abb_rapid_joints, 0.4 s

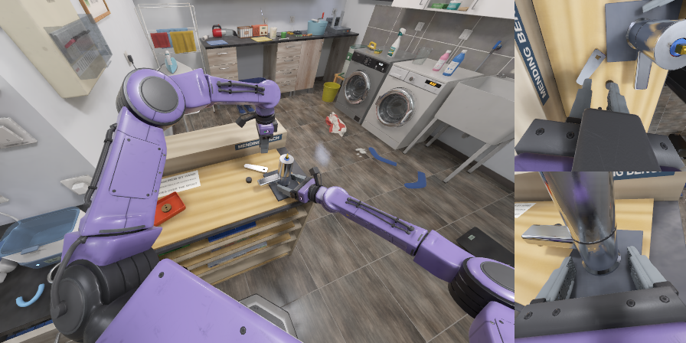R joints 77 21 76 79 -29 -9 112, 580 117 41, 33 86 -39, 94 -35 0, 78. L joints 129 20 28 70 -12 -83 -13, 610 245 165, 0 0 -100, -83 -56 0, 27. Torso joints 757. Base. Head 26 48. Camera 116 34 612, 60 29 -74, 44 -90 0
T_ROB_R: MoveAbsJ [77.0,20.8,75.8,79.4,-29.4,-8.7,112.0], vmax, fine, tool0;
T_ROB_R: g_MoveTo 78.0;
T_ROB_L: MoveAbsJ [128.5,19.8,28.3,69.5,-12.4,-83.0,-13.5], vmax, fine, tool0;
T_ROB_L: g_MoveTo 26.8;
Set_torso [757.2];
Set_base [0.0,0.0,0.0];
Set_head [25.9,48.0];

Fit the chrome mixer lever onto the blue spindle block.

T_ROB_R: MoveAbsJ [77.2,19.4,74.0,77.4,-29.2,-9.4,112.7], vmax, fine, tool0;
T_ROB_L: MoveAbsJ [124.6,20.8,29.1,67.3,-14.6,-81.6,-20.1], vmax, fine, tool0;
T_ROB_L: g_MoveTo 50.8;
Set_torso [756.1];
Set_base [0.2,0.0,0.0];
